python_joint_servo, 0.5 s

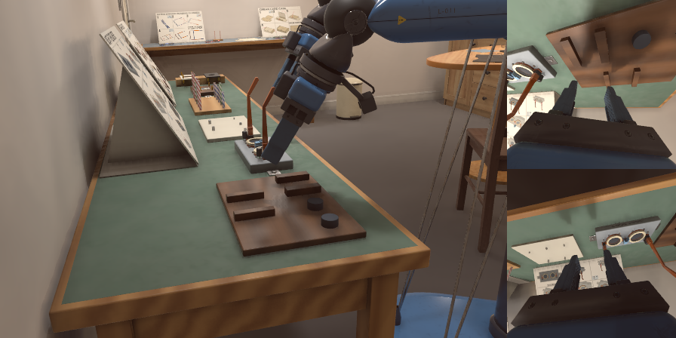R joints 2 -18 113 1 -63 -1, 438 -225 124, 53 -1 -85, 1 100 0, 44. L joints -15 3 86 6 -60 -12, 540 71 84, 45 -21 -87, 43 90 0, 52. Torso joints 815. Base. Camera 723 731 302, -20 -92 -35, -97 23 -4
right.servo_j([0.032, -0.322, 1.980, 0.011, -1.100, -0.026])
right.gripper.move(0.044)
left.servo_j([-0.265, 0.050, 1.506, 0.100, -1.040, -0.208])
left.gripper.move(0.052)
torso.move(0.815)
base.move(0.000, 0.000, 0.000)

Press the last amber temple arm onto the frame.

finish()
